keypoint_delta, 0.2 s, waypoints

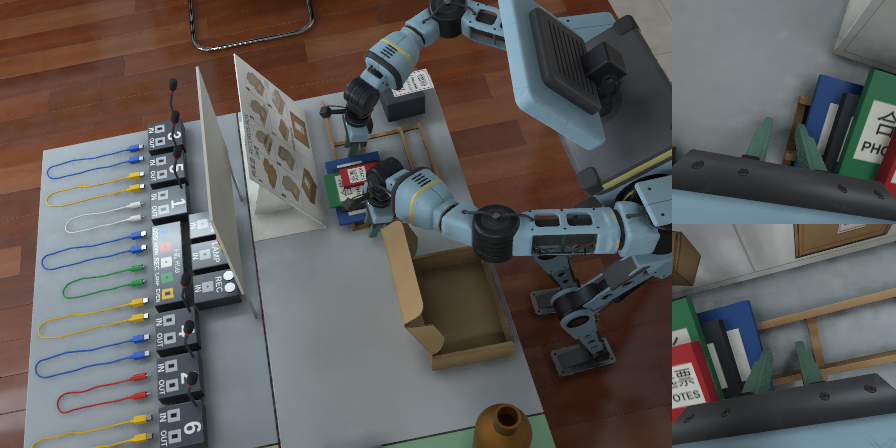R -123 1604 1304, -22 97 -5, -17 1 98, 32. L -71 1605 1049, -22 97 -4, -21 -1 98, 32. Base. Camera 2407, -8 83 55, 99 10 0

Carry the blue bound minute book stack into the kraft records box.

R511468490501499490498501498 L509468505499499511500501502 B500500500
